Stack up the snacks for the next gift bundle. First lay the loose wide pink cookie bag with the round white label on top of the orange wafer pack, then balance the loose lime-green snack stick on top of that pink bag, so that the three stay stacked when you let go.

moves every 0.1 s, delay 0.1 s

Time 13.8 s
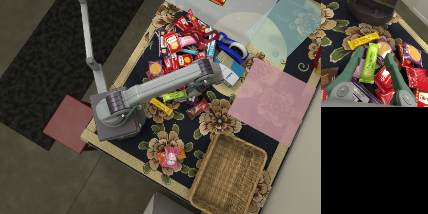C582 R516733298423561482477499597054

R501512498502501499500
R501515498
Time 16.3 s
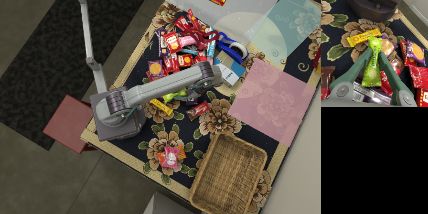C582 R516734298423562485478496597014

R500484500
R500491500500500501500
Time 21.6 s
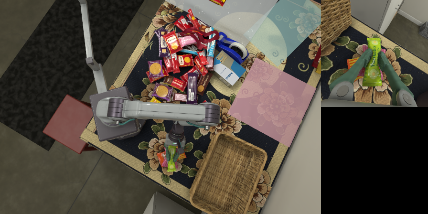C582 R512733219488559420401500515014

R501506500499500500540
R500503500499500500540
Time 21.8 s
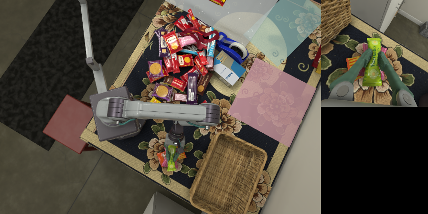C582 R512735218488559420401500515014

R500501500500500500538
R500500500
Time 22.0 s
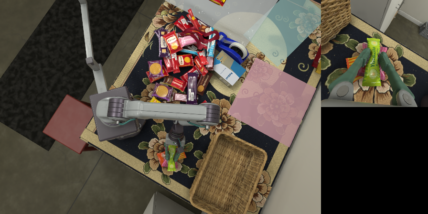C582 R512735219488559420401500515043

hold
hold
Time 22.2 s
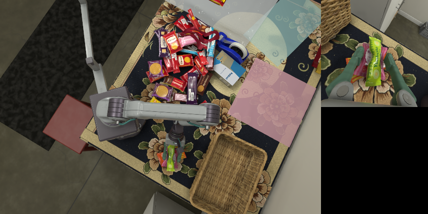C582 R512735219488559420401500515054

hold
hold
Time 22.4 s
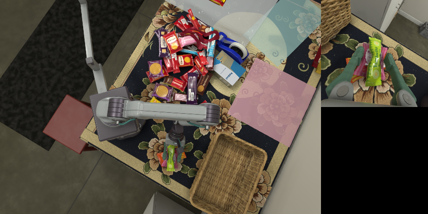C582 R512735219488559420401500515056

hold
hold
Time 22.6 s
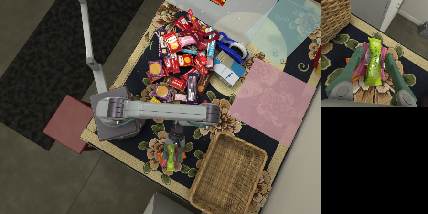C582 R512735219488559420401500515056

hold
R500495500
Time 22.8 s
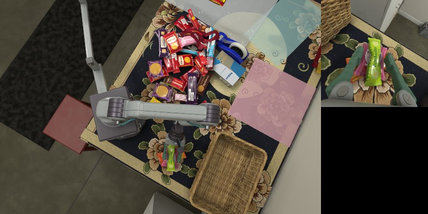C582 R512735219488559420401500515056

R500489500501500499500
R500482500
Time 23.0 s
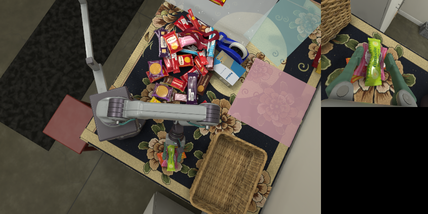C582 R512734219488559420401500515056

R500476501
R502469505
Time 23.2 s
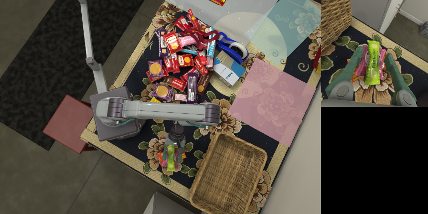C582 R512729219488560421401501515056

R504463511499500501500
R504463519
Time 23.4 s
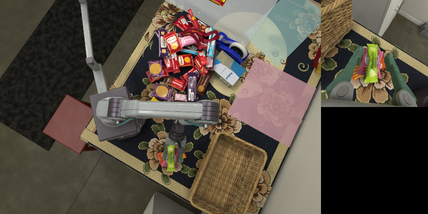C582 R513722220488560421401501515056

R503466524
R501474522
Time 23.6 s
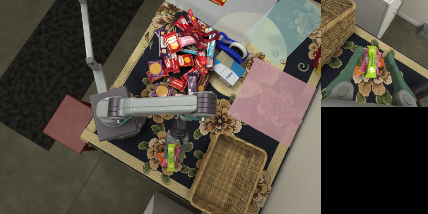C582 R513714225488559420401500515056

R500483518500501500500
R500492510
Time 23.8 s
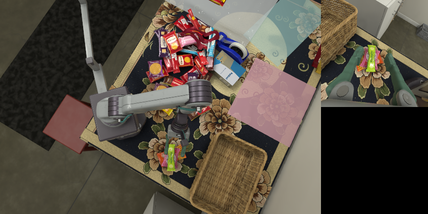C582 R514709229488559420401500515056

R500498503501500500500
R500500500
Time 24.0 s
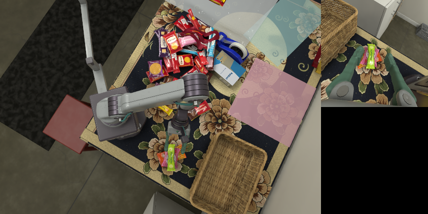C582 R514708231488559421401500515056

R500500500500500500500
hold
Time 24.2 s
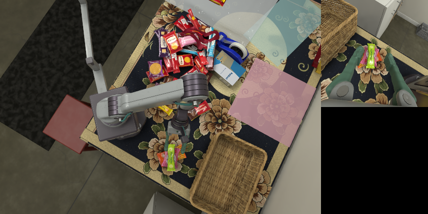C582 R513708231488560421401500515056

hold
hold
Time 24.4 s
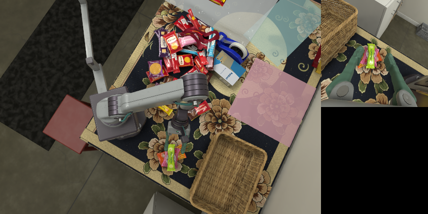C582 R514708231488560421401500515056

hold
hold
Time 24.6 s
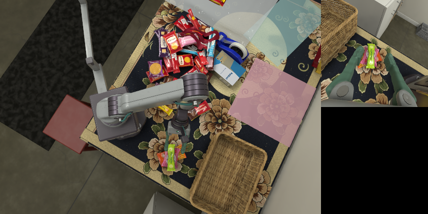C582 R514708231488560421401500515056

hold
hold
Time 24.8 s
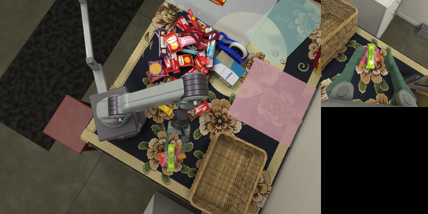C582 R514708231488560421401500515056

done
